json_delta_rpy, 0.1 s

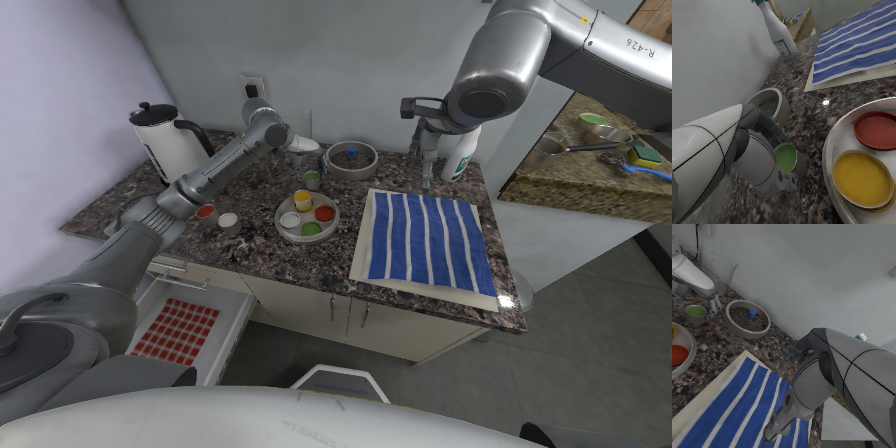R 551 -112 1086, 0 0 -100, 100 0 0, 104, tips 9 -10 133, 25 112 135, 7 113 135, -11 113 131. L 688 161 921, 0 0 -100, -58 81 0, 43, tips 14 -21 134, 25 -79 135, 6 -82 136, -11 -75 132. Base. Camera 132 10 1380, 63 8 -77, 13 -99 0

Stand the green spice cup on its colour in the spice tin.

{"left": {"grip": 0.27, "index": {"index_x": 0.1, "index_y": 2.7, "index_z": 0.0}, "middle": {"middle_x": 0.0, "middle_y": 2.7, "middle_z": 0.0}, "ring": {"ring_x": 0.0, "ring_y": 1.9, "ring_z": 0.0}}}
